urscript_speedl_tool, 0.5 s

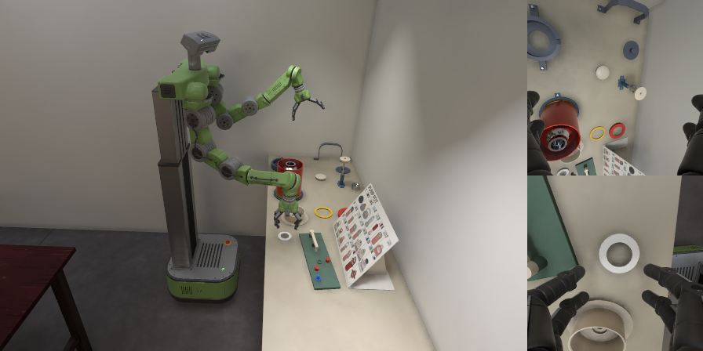R 137 1019 1322, 0 100 4, -100 0 9, 69, tips 18 -43 147, 18 42 147, -18 42 147, -18 -42 147. L 280 663 1924, 40 92 0, 91 -40 -2, 126, tips 19 92 135, 18 -91 135, -18 -92 135, -18 92 135. Base. Camera 1086, 1 49 87, 100 -2 0

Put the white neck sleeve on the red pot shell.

speedl(in_tool([0.034, 0.009, 0.023, 0.00, 0.05, 0.01]), a=5) # right
rq_move(114) # right
set_thumb([0.000, 0.000, 0.000]) # right
set_index([0.000, 0.000, 0.000]) # right
set_middle([0.000, 0.000, 0.000]) # right
set_ring([0.000, 0.000, 0.000]) # right
speedl(in_tool([0.002, 0.002, -0.002, 0.00, 0.00, 0.00]), a=5) # left
rq_move(0) # left
set_thumb([0.000, 0.000, 0.000]) # left
set_index([0.000, 0.000, 0.000]) # left
set_middle([0.000, 0.000, 0.000]) # left
set_ring([0.000, 0.000, 0.000]) # left
set_base([0.000, 0.000, 0.000])
